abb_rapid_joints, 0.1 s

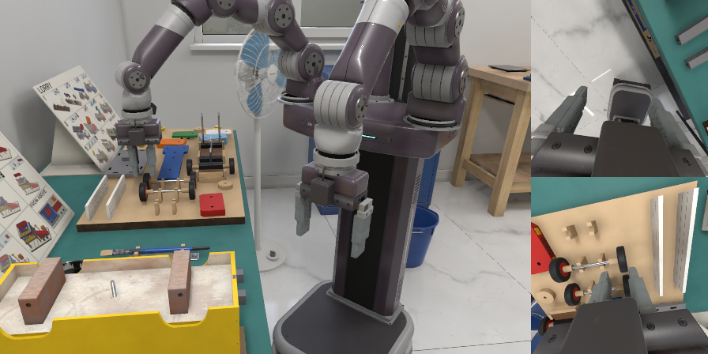R joints 18 40 23 72 0 46 -63, 512 -337 104, -1 0 -100, 70 -71 -1, 29. L joints -1 40 13 84 0 44 1, 524 184 124, 0 0 -100, 0 -100 0, 94. Torso joints 707. Base. Camera 1049 458 483, -72 -57 -40, -62 79 1
T_ROB_R: MoveAbsJ [18.2,39.6,23.0,72.1,-0.2,45.6,-62.8], vmax, fine, tool0;
T_ROB_R: g_MoveTo 28.9;
T_ROB_L: MoveAbsJ [-0.5,40.0,12.7,83.6,0.0,43.7,0.6], vmax, fine, tool0;
T_ROB_L: g_MoveTo 94.0;
Set_torso [707.0];
Set_base [0.0,0.0,0.0];

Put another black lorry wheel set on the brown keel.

T_ROB_R: MoveAbsJ [17.7,42.0,22.5,69.9,0.1,45.4,-62.6], vmax, fine, tool0;
T_ROB_L: MoveAbsJ [-0.5,39.9,12.7,83.7,0.0,43.7,0.5], vmax, fine, tool0;
Set_base [0.1,-0.1,0.0];
